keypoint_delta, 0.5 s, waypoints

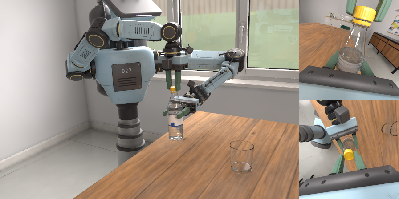R 78 267 1086, 0 100 0, 73 0 -68, 31. L 67 375 1071, -60 14 -79, -79 0 61, 57. Camera 1295, -2 28 96, 100 6 0

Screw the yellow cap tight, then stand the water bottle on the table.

R499495501476501525528499471 L499499501507501494499500503
